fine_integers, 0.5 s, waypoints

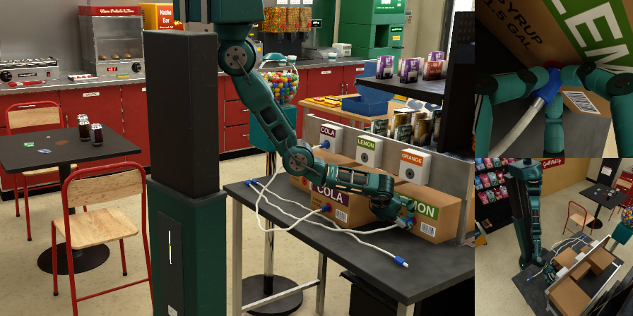R 550 -299 53, 78 -25 -57, 1 -91 41, 16, tips 0 -15 149, 13 8 150, -17 10 150. Base. Camera -853 -1047 739, 63 71 -31, 75 -66 0
54983,-29928,5287,24821,2639,11974,1599,0,-1455,14948,1319,762,15031,-1654,955,15014,0,0,0

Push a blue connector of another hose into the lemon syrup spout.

57074,-30684,5615,24520,2612,12187,2158,0,1777,12675,1160,685,14997,2335,-1331,11486,49,1,1
